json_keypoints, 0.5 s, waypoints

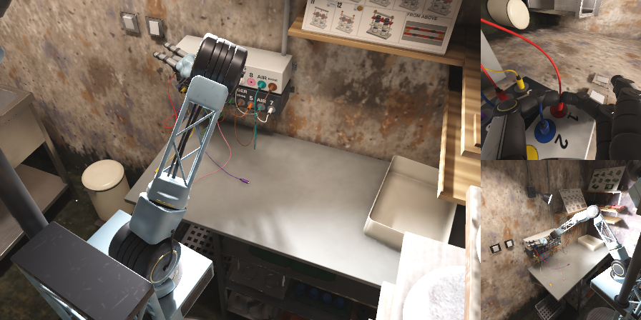R 775 469 351, 22 86 -46, -8 48 87, 0, tips 0 -14 157, 30 100 174, 0 10 159, -30 106 172. Base. Camera -249 -486 1239, 59 37 -72, 52 -85 -2
{"arm": {"points": [749.0, 365.2, 405.7, 775.7, 463.8, 341.9, 774.0, 473.5, 359.5], "thumb": [0.0, -13.9, 157.1], "index": [30.3, 99.7, 174.4], "middle": [0.0, 9.6, 159.3], "ring": [-30.3, 106.0, 171.6]}, "base": [0.0, 0.0, 0.000]}

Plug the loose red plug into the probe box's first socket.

{"arm": {"points": [759.4, 362.8, 407.7, 786.5, 461.4, 344.0, 784.7, 471.1, 361.4], "thumb": [0.0, 3.7, 146.1], "index": [30.3, 97.5, 175.5], "middle": [0.0, -18.0, 139.2], "ring": [-30.3, 108.6, 170.0]}}
